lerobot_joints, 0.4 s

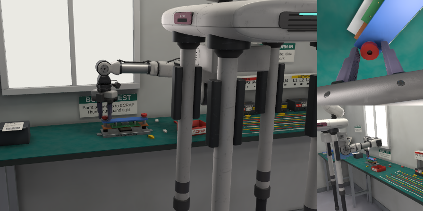R joints 9 93 -87 98 94 -93 -49, 641 339 87, 1 0 -100, -66 -75 0, 38. Torso joints 587. Base. Camera -933 565 520, 93 -28 -23, -29 -96 1
{"j1.pos": 8.7, "j2.pos": 93.5, "j3.pos": -86.7, "j4.pos": 97.9, "j5.pos": 93.6, "j6.pos": -92.9, "j7.pos": -49.1, "grip.pos": 34, "t1.pos": 586.9, "forward.pos": 0.0, "left.pos": 0.0, "turn_left.pos": 0.0}

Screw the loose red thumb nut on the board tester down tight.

{"j1.pos": 8.6, "j2.pos": 92.3, "j3.pos": -85.8, "j4.pos": 97.9, "j5.pos": 92.6, "j6.pos": -94.0, "j7.pos": -103.7, "grip.pos": 34, "t1.pos": 587.3, "forward.pos": 0.0, "left.pos": 0.0, "turn_left.pos": 0.0}
